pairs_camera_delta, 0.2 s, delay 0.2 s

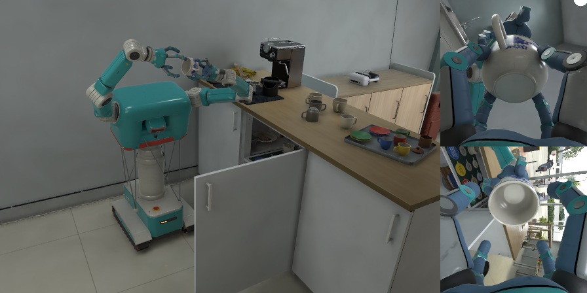R -189 -369 1704, 78 11 61, 62 -18 -76, 99, tips 0 -56 123, 57 0 123, 0 56 123, -56 0 123. L -125 -358 1756, -78 -11 -61, 53 -64 -56, 69, tips 0 43 123, 42 0 123, 0 -39 123, -42 0 123. Base. Camera 1618, 3 -90 -43

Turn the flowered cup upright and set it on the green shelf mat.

R: position x=+31 y=+5 z=+23 rotation rx=-0.1 ry=+0.0 rz=-0.2 grip=+1 thumb thumb_x=+0 thumb_y=+0 thumb_z=+0 index index_x=+0 index_y=+0 index_z=+0 middle middle_x=+0 middle_y=+0 middle_z=+0 ring ring_x=+0 ring_y=+0 ring_z=+0 | L: position x=+0 y=+0 z=+0 grip=-15 thumb thumb_x=+0 thumb_y=-14 thumb_z=-3 index index_x=-20 index_y=-2 index_z=-4 middle middle_x=-1 middle_y=+21 middle_z=-6 ring ring_x=+20 ring_y=-2 ring_z=-4 | base forward=+0 left=+0 turn_left=+0.0
